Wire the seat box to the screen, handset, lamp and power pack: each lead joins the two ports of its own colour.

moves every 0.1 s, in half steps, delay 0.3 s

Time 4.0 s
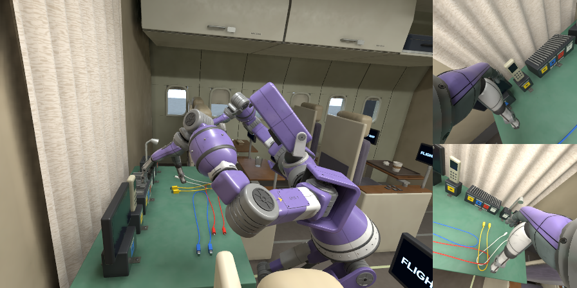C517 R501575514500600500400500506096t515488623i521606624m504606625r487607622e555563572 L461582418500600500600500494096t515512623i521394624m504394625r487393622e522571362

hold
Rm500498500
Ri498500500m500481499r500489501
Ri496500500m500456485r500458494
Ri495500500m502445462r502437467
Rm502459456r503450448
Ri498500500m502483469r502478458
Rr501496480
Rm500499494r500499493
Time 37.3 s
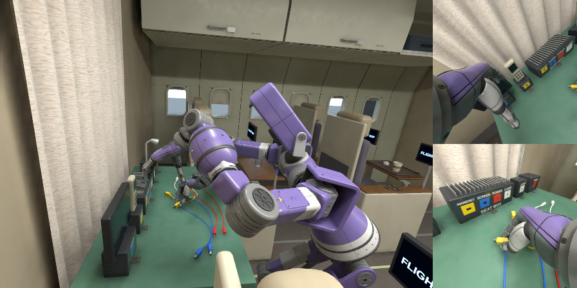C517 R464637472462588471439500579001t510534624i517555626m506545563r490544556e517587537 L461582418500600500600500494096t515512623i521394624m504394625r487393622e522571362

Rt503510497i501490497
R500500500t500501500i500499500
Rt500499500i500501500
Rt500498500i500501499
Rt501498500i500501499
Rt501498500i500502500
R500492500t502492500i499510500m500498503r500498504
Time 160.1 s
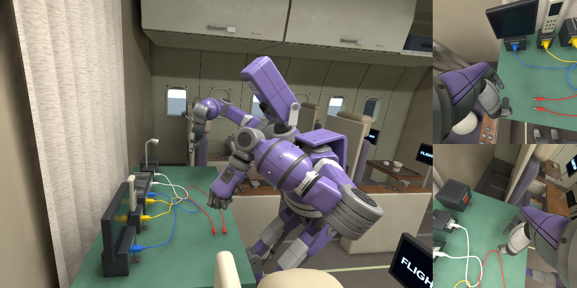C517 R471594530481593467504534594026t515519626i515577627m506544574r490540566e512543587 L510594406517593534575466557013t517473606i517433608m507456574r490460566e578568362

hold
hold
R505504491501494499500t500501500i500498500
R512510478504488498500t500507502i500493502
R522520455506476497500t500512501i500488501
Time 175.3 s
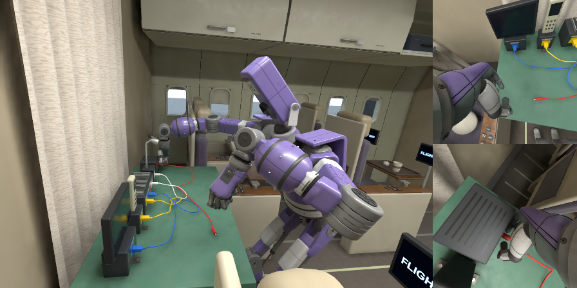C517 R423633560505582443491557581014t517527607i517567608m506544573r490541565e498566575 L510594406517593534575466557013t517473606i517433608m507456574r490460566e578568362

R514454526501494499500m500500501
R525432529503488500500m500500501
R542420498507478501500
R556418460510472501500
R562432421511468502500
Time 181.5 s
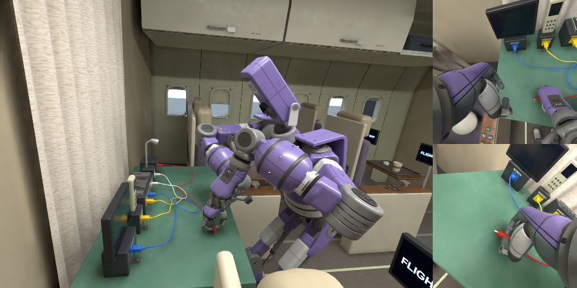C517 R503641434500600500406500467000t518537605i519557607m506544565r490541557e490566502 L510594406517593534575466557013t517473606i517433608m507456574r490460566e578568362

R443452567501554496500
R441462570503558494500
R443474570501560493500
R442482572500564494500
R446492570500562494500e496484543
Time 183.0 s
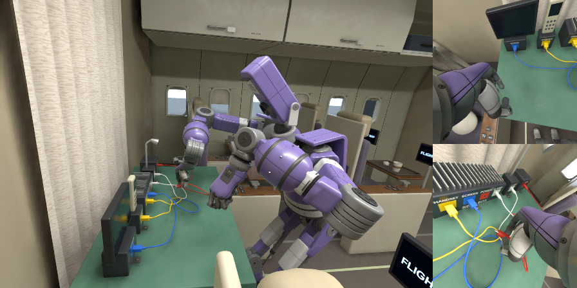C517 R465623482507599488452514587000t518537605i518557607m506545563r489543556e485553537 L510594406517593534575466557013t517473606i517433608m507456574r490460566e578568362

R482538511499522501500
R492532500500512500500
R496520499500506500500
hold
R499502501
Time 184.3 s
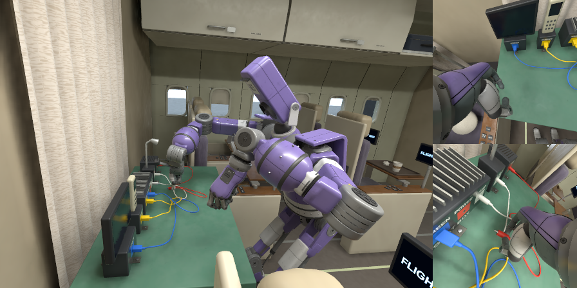C517 R455634493503599483486517598000t518537605i518557607m506545563r489543556e485560541 L510594406517593534575466557013t517473606i517433608m507456574r490460566e578568362

R452500491499502507500
R450498492498502509500t503521487i506476480
R457498493499502507500
R466500493
R472500495500500503500
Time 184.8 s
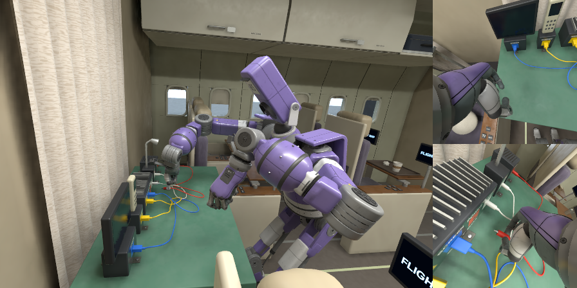C517 R446634491499598482487517598000t518537605i518557607m506545563r489543556e484561537 L510594406517593534575466557013t517473606i517433608m507456574r490460566e578568362

R480500498
R487500499
R490500499499500501500
R490500499
R490500499
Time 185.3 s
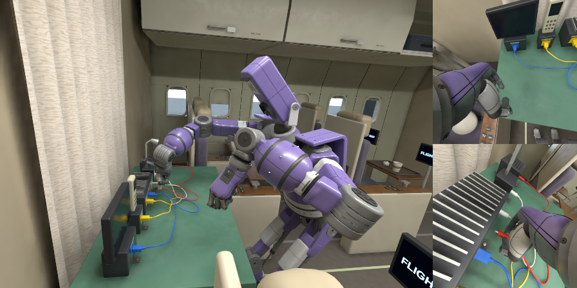C517 R439634490496598482487517598000t518537605i519557607m506545563r489543556e484562533 L510594406517593534575466557013t517473606i517433608m507456574r490460566e578568362

R490500499
R491500498
R491500498
R491498498
hold
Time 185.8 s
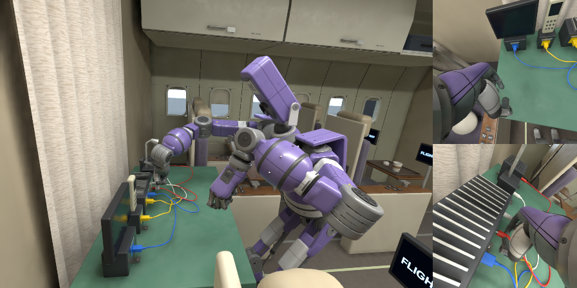C517 R436634490496598482487518598000t518537605i519557607m506545563r489543556e484563532 L510594406517593534575466557013t517473606i517433608m507456574r490460566e578568362

R493498499
hold
hold
R496498499
R499498499
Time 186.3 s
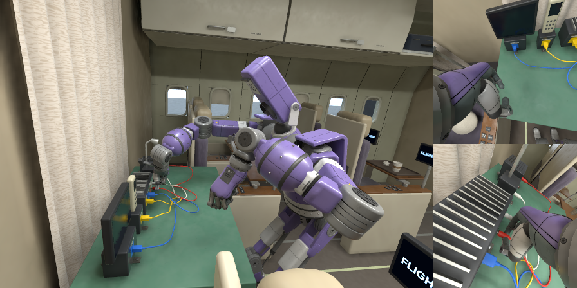C517 R436634490496598482487518598000t517537605i518557607m506545563r489543556e484563531 L510594406516593534575466557013t517473606i517433608m507456574r490460566e578568362

R506498500
R513500501
R521500503
R526500505
R523500505
R517500502
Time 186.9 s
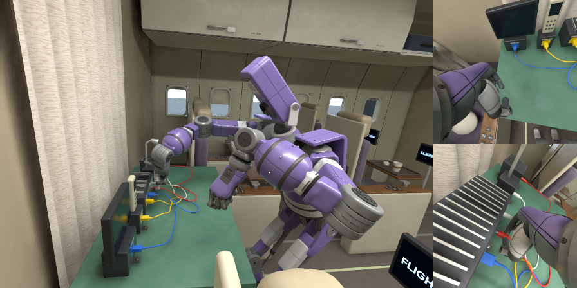C517 R437634490495598482487518598000t517537605i519557607m506545563r489543556e484563532 L510594406517593534575466557013t517473606i517433608m507456574r490460566e578568362

R511500502
R507500501
hold
hold
hold
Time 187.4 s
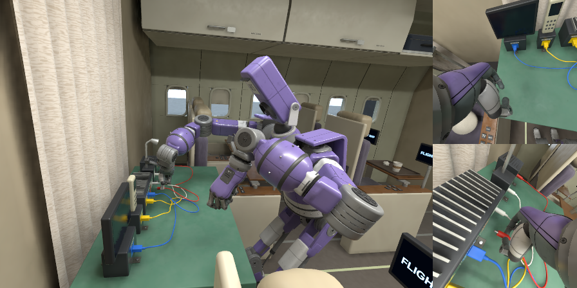C517 R442634490495598482487518598000t517537605i519557607m506545563r489543556e484562536 L510594406517593534575466557013t517473606i517433608m507456574r490460566e578568362

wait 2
R497500500501502499500
R493500499501504496500t504521488i506476479
R489498498501504496500
R487498496501506496500
R487498496500506494500
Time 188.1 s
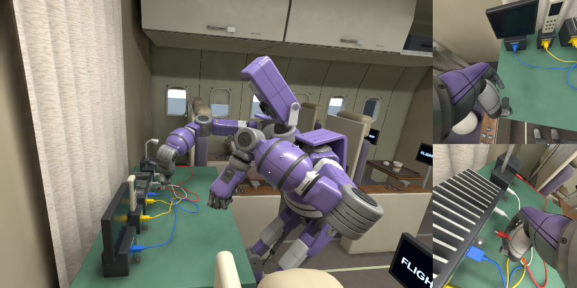C517 R442634491496598482489517598000t517537605i519557607m506545563r489543556e484562535 L510594406517593534575466557013t517473606i517433608m507456574r490460566e578568362

R487498496500506494500
R489498498500504497500
R491500498
R493500499501502499500
R491500498
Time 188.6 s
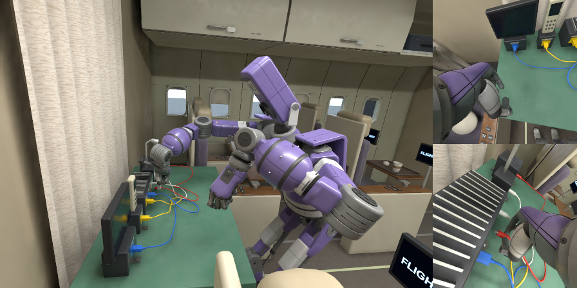C517 R439633490500598483494517598000t518536605i519557607m506545563r489543556e484563531 L510594406517593534575466557013t517473606i517433608m507456574r490460566e578568362

R489500498500500500500
R489500500
R490500499
R491500498
R493500499
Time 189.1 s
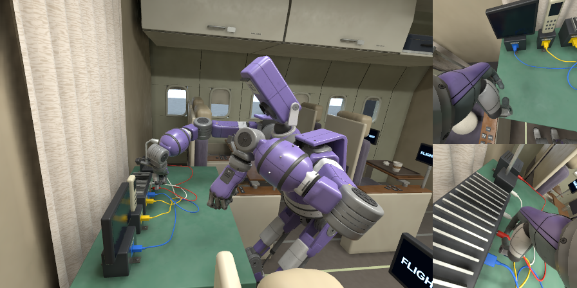C517 R437633489500599483495517598000t518536605i519557607m506545563r489543556e484564528 L510594406517593534575466557013t517473606i517433608m507456574r490460566e578568362

hold
hold
hold
hold
hold
R493500496
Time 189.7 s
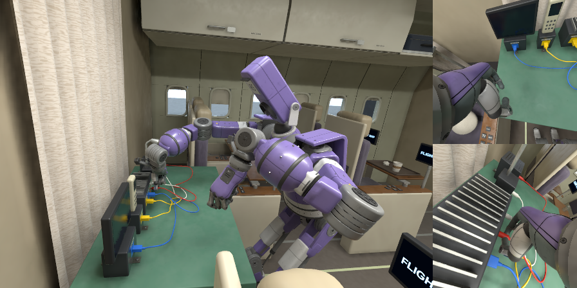C517 R436633489500599483495517598000t518536606i519557607m506545563r489543556e484564527 L510594406517593534575466557013t517473606i517433608m507456574r490460566e578568362

R488500495
R486500495
R484498494
R480498492
R478500491
R477500490t504523484i506476483
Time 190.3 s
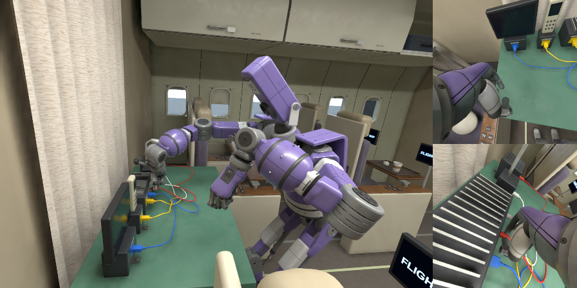C517 R435634489501599483495517598000t517536605i519557607m506545563r489543556e484565526 L510594406516593534575466557013t517473606i517433608m507456574r490460566e578568362

R476498491
R473498491
R473498491
R478498488i506475481
hold
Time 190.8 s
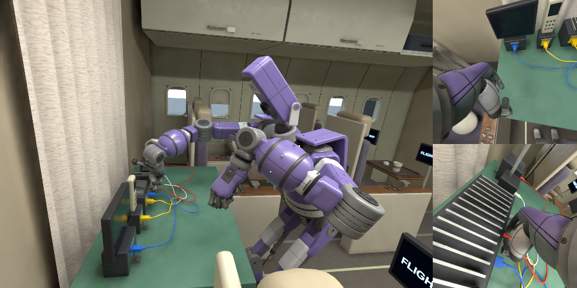C517 R433634489500599483496517598000t514538605i518558608m506545563r489543556e485566523 L511594406516593534575466557013t517473606i517433608m507456574r490460566e578568362

hold
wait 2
R488498492
R496498496
R500500497
R503500500
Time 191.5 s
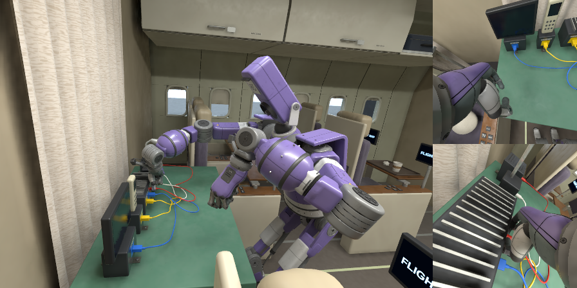C517 R432634489500599483496517599000t512539605i518559609m506545563r489543556e485566522 L511594406516593534575466557013t517473606i517433608m507456574r490460566e578568362

R503500500
Rt505517490i504480487
R500500497t501506497i501492497
R497500497t499500500i499500500
Rt500499500i500501500
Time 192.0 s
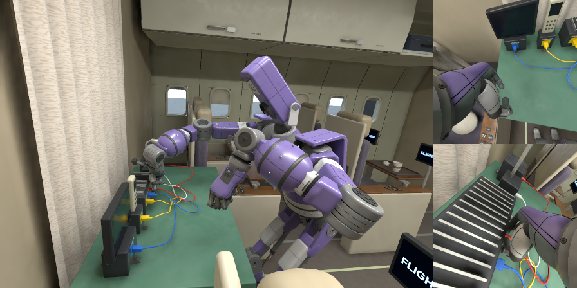C517 R433634489500598483495517598000t515538605i518558608m506545563r489543556e484565525 L510594406517593534575466557013t517473606i517433608m507456574r490460566e578568362

Rt501499499i500502499
Rt501498499i500501499
Rt501495500i500505499m500499502r500499502
Rt502491502i499507499m500499505r500499505
Rt502493502m500500506r501497506
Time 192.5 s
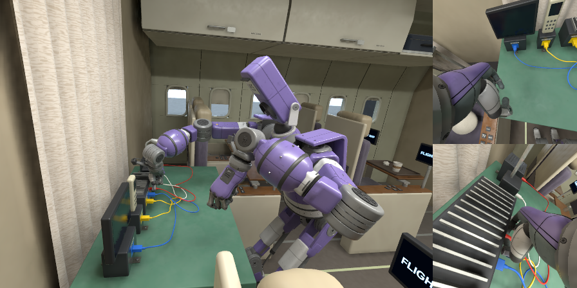C517 R433634489500599483495517598003t514536605i518561609m506545563r489543556e484565524 L510594406517593534575466557013t517473606i517433608m507456574r490460566e578568362

Rt502497501i499502500m500500506r501498506
Rt502499500m500500506r500499505
Ri500499500m500499505
Rr500500502
R500498500
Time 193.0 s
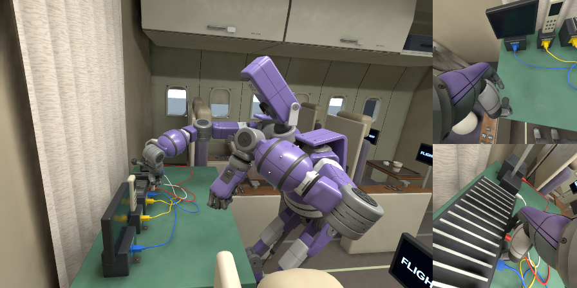C517 R433634489500599483495517598013t516528606i517567608m506545569r490540562e484565524 L510594406517593534575466557013t517473606i517433608m507456574r490460566e578568362

R503488503
R509474505
R516448509499494501500
R526428516496488502500e504442558
R544414535493480505500e509434593
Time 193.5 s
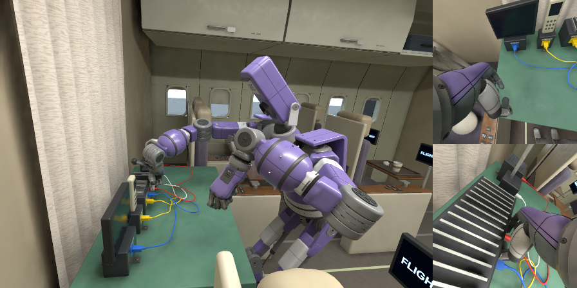C517 R433633489500599483495517598013t517527606i517567608m506544574r490540565e484565525 L510594406517593534575466557013t517473606i517433608m507456574r490460566e578568362

R559416554490472505500e520440622 Le500498500
R568426574489466506500
R571440585487462505500
R573450589486460503500
R574452593487460502500
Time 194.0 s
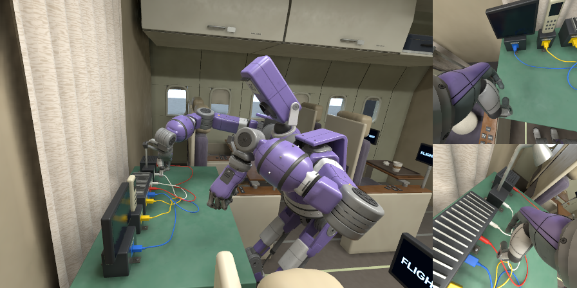C517 R441615496499598478481521596013t517527606i517567608m506544574r490540566e486552544 L510594405517592534575466557013t517473606i517433608m507456574r490460566e578568362

R573454592487462502500
R568456585489466500500
R558464573490474499500
R546470559493482499500
R531480540496488499500
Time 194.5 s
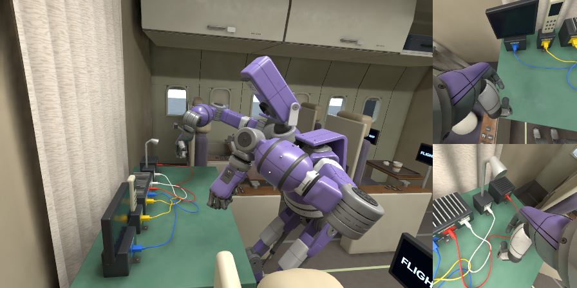C517 R460601518504595468449530581013t517527606i517567608m506544574r490540566e504549581 L510594406517592534575466557013t517473606i517433608m507456574r490460566e578568362

R518488522
R509496511
hold
R499500501500498500500
hold
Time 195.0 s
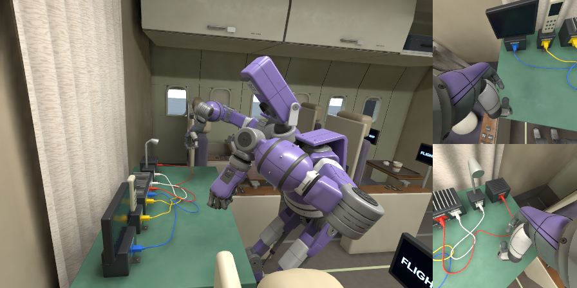C517 R471594531509593463437534570013t517527606i517567608m506544574r490540566e520555596 L510594406517593534575466557013t517473606i517433608m507456574r490460566e578568362

hold
hold
hold
hold
hold
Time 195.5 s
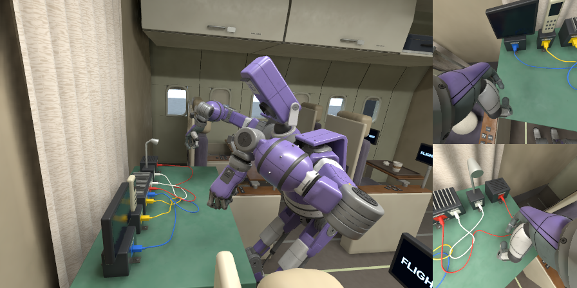C517 R472594532509593463437534570013t517527606i517567608m506544574r490540566e520555596 L510594406517593534575466557013t517473606i517433608m507456574r490460566e578568362

hold
hold
hold
hold
hold
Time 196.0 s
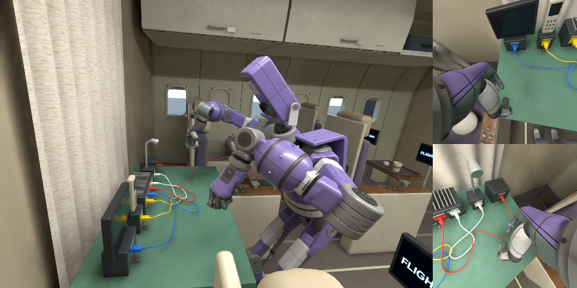C517 R472594532509593463437534570013t517527606i517567608m506544574r490540566e520555596 L510594406517593534575466557013t517473606i517433608m507456574r490460566e578568362

done
